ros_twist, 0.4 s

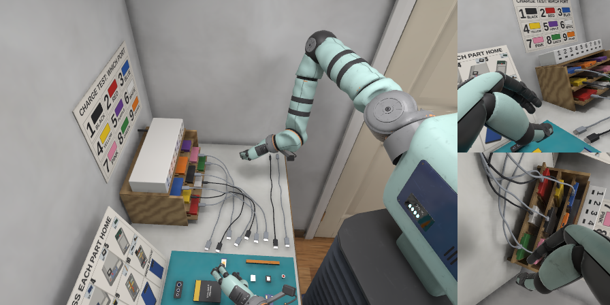R 299 -531 116, 29 -72 -63, 92 40 -4, 9, tips 13 24 105, 13 55 105, 5 37 62. L 450 -99 142, 3 -72 -69, -78 42 -47, 26, tips 13 -20 104, 18 -58 105, 4 -58 105. Base. Camera 509 192 875, -14 -69 -71, -98 19 0

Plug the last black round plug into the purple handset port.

right_twist: {linear: {x: -0.144, y: -0.038, z: -0.039}, angular: {x: -0.05, y: -0.05, z: -0.67}}
right_gripper: {position: 0.009}
right_thumb: {thumb_x: 0.000, thumb_y: 0.000, thumb_z: 0.000}
right_index: {index_x: 0.000, index_y: 0.000, index_z: 0.000}
right_middle: {middle_x: 0.000, middle_y: 0.000, middle_z: 0.000}
left_twist: {linear: {x: 0.000, y: 0.000, z: 0.000}, angular: {x: 0.00, y: 0.00, z: 0.00}}
left_gripper: {position: 0.026}
left_thumb: {thumb_x: 0.000, thumb_y: 0.000, thumb_z: 0.000}
left_index: {index_x: 0.000, index_y: 0.000, index_z: 0.000}
left_middle: {middle_x: 0.000, middle_y: 0.000, middle_z: 0.000}
cmd_vel: {linear: {x: 0.000, y: 0.000}, angular: {z: 0.000}}
